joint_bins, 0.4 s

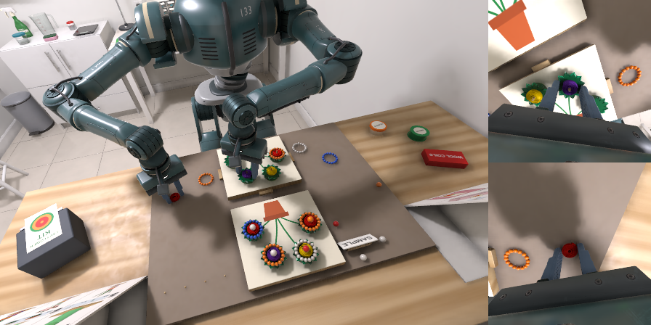R joints 69 55 -79 104 -103 86 24, 447 -259 28, 0 1 -100, 41 -91 -1, 30. L joints 83 7 -90 82 -97 88 38, 453 -40 65, 0 0 -100, -61 -79 0, 39. Torso joints 368. Base. Camera 875 -102 568, -67 9 -74, 23 97 -9

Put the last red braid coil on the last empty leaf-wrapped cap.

142 119 135 145 139 150 152 52 139 145 137 138 138 139 120 60 128 128 128 128
